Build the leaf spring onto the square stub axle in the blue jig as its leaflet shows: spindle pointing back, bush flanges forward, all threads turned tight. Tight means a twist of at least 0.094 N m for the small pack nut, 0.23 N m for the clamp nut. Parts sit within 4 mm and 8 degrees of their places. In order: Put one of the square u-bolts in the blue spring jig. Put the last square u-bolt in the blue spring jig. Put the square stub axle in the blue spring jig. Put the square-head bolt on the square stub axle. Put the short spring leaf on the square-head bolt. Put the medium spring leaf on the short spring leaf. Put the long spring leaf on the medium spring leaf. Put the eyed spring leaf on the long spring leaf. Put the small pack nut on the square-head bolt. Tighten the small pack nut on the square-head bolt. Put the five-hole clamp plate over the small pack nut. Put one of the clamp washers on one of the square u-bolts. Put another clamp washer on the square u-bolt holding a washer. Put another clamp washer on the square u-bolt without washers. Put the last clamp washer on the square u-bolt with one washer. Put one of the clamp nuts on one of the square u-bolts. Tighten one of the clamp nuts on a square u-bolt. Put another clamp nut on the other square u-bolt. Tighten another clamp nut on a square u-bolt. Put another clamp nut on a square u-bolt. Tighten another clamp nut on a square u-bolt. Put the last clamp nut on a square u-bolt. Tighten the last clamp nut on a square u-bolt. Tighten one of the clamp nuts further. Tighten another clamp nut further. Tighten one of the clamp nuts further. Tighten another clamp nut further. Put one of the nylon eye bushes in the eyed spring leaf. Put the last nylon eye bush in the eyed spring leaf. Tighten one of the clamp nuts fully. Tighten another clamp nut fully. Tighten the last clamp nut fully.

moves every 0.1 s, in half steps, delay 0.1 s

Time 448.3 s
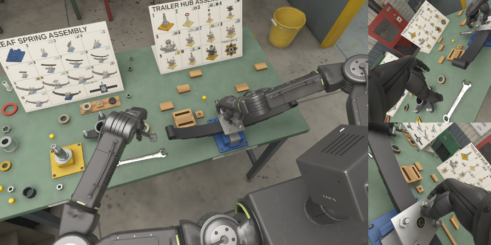C561 R544719379499600499433500574015t513520604i513559605m505536562r492534555l482532550e631648372 L472689348501600500486500401045t513500604i513421606m506463562r492466555l482467550e448657255

R504500499501500498500
hold
hold
Rt500502500i500498500
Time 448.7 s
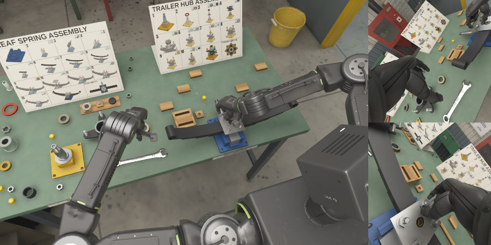C561 R544719379500600500433500574015t513520604i513559605m505536562r492534555l482532550e630647372 L472689348500600500486500401045t513500604i513421606m506463562r492466555l482467550e448657255

Rt499504500i500496500
hold
Rt500504500i500496500
Rt500503500i500496500
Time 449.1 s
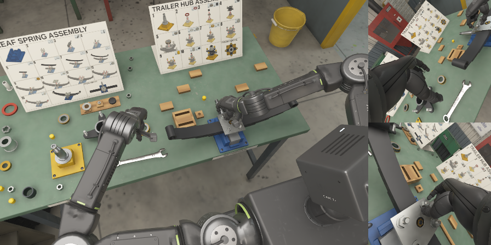C561 R544719379501600500433500574011t512523604i513556605m505536562r492534555l482532550e630647372 L472689348501600500486500401045t513500604i513421606m506463562r492466555l482467550e448657255

Rt500503500i500496500
Rt500503500i500496500
Rt500504500i500501500
Rt500501499i500497499
Rt501505498i501493498m500500498r500500499l500501499
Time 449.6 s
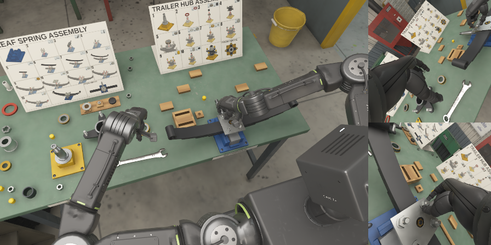C561 R544719379501600500433500574006t512526605i513554605m505537563r492534555l482532550e630647372 L472689348501600500486500401045t513500604i513421606m506463562r492466555l482467550e448657255

Rm500500497r500500497l500500498
hold
Rm500500497l500500498
Rm500500497r500500498l500500498
Rr500500498
hold
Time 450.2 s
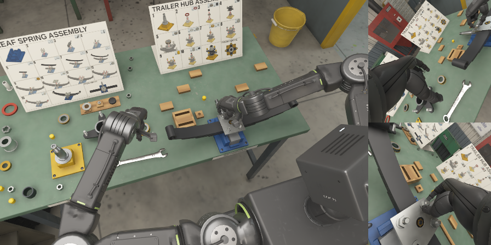C561 R544719379501600500433500574005t513526604i513552605m505537558r492534552l482533547e630647372 L472689348501600500486500401045t513500604i513421606m506463562r492466555l482467550e448657255

Rm500500498r499501498l500501499
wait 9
Rt500502499i500498499m500500501r500500501l500500501
Rt500496500i500504500m500500502r500500502
Rt498495500i501505500m500500503l500500502
Rt494497500i505503500r500500502
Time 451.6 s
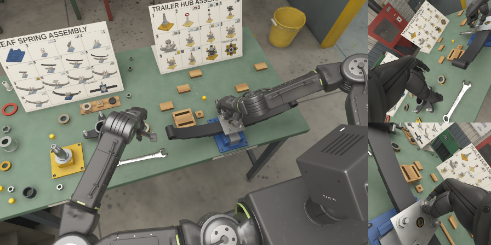C561 R544719379501600500433500574006t513526604i513553605m506537556r491535550l482534546e630647372 L472689348501600500486500401045t513500604i513421606m506463562r492466555l482467550e448657255

Rt490501500i509499500m500500502r500500502l501500502
Rt488505500i511495500m500500502
Rt492506500i508494500r500500502
Rt498507500i502493500l500500501
